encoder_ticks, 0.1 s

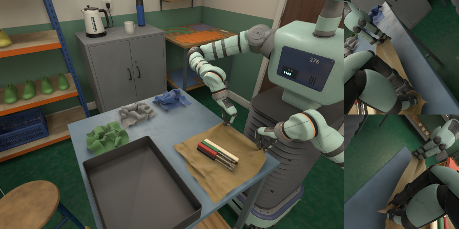R joints 55 58 -53 124 103 -70 -3, 374 -84 50, -1 0 -100, -3 100 0, 0, tips 13 25 103, 18 36 103, 3 35 104. L joints 36 41 -32 129 96 -97 13, 362 79 46, -1 0 -100, -12 99 0, 0, tips 13 -24 104, 17 -36 103, 5 -35 104. Torso joints 200. Base. Camera 904 330 576, -42 -68 -60, -85 53 -1
2678,2705,1445,3465,3219,1247,2017,0,13,25,103,18,36,103,3,35,104,2460,2515,1689,3514,3143,944,2201,0,13,-24,104,17,-36,103,5,-35,104,200,0,0,2048

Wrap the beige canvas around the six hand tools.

2712,2701,1448,3437,3273,1229,2007,0,15,42,98,16,26,98,4,32,101,2491,2521,1692,3494,3175,940,2214,0,15,-41,98,16,-25,97,4,-32,101,200,0,0,2048
